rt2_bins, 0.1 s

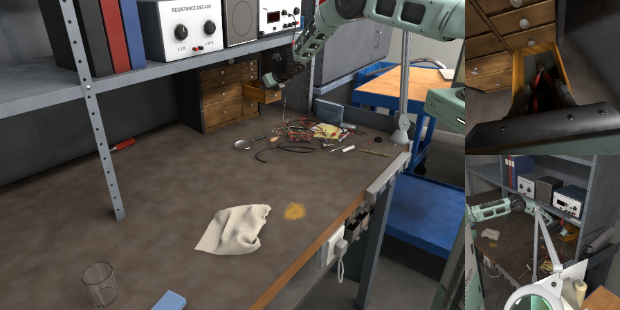R 589 -847 141, 44 -62 -65, -81 -58 1, 49. Camera 745 462 540, -1 -89 -47, -100 4 -4

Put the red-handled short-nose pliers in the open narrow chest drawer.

0 127 131 136 126 126 128 142
